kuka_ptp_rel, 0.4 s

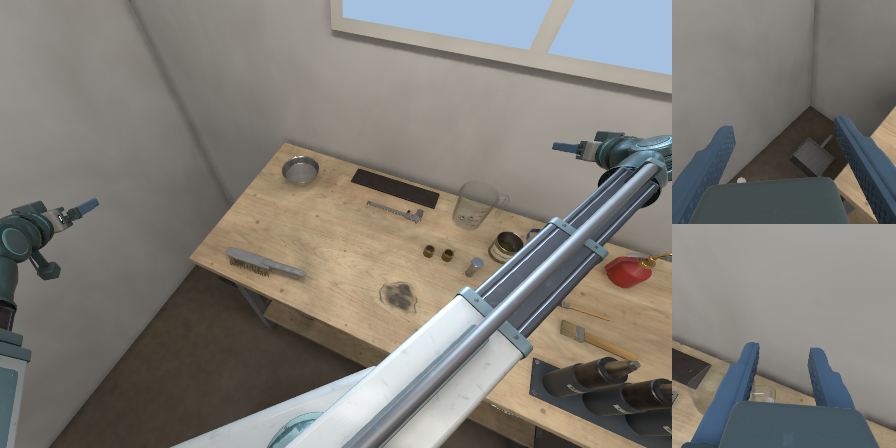R joints 73 159 159 45 -57 -60, 441 -936 399, 73 -33 -59, -44 -90 -3, 39. L joints 3 2 19 1 -35 -1, 666 200 403, 82 4 -58, 4 -100 0, 80. Torso joints 951. Camera 82 -222 921, 54 -17 -82, -34 -94 -3

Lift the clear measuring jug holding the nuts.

R: PTP_REL {A1 0.08, A2 -0.2, A3 -0.1, A4 0.06, A5 -0.06, A6 -0.08}
L: PTP_REL {A1 -0.13, A2 0.0, A3 -0.1, A4 -0.19, A5 0.28, A6 0.23}
SET_torso({t1 -12.9})
